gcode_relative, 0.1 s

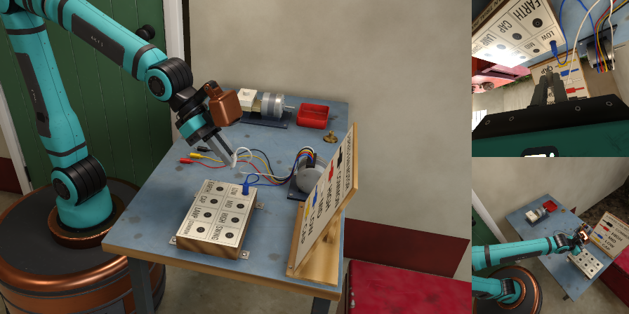R 634 -152 142, 72 -18 -67, 25 97 0, 13. Camera 870 -898 650, -24 80 -54, 95 30 2

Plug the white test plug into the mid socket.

G91 G1 X5.9 Y-7.3 Z-11.6 A-0.7 B-1.9 C-0.6 S0.0
